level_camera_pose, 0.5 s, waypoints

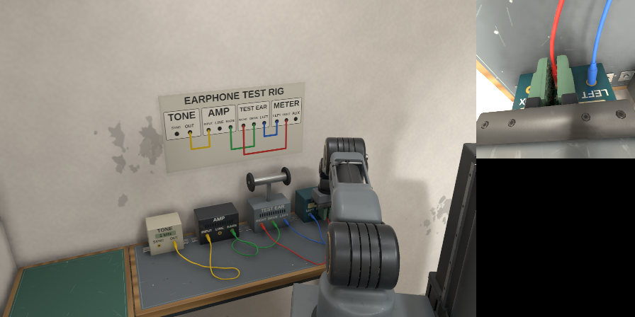R 292 703 1161, -3 100 8, -95 -1 -31, 8. Base. Camera 1526, -1 38 93, 100 3 0
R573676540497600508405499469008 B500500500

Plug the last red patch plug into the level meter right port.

R573676540497600507405500469000 B500500501
